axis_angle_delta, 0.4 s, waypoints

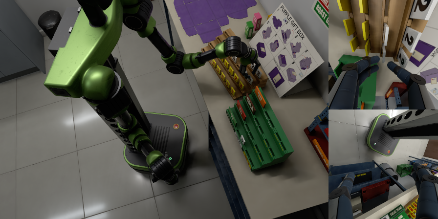R 279 -346 925, -17 46 -87, -52 71 48, 126, tips 0 -75 146, 12 74 147, -12 74 147. L 623 195 1000, 21 -19 -96, 83 56 8, 17, tips 0 18 145, 12 -16 146, -12 -17 147. Base. Camera 497 -622 2210, -22 41 -89, 97 19 -15

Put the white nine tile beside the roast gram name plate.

right position: 0.0 0.0 0.0; rotation: -0.80 -0.60 0.08 0.1; middle: 0.0 0.0 0.0
left position: 0.0 -0.1 -1.0; gripper: 1.7; thumb: 0.0 0.0 0.0; index: 0.0 -0.1 0.0; middle: 0.0 -0.1 0.0
base: 0.0 0.0 0.0
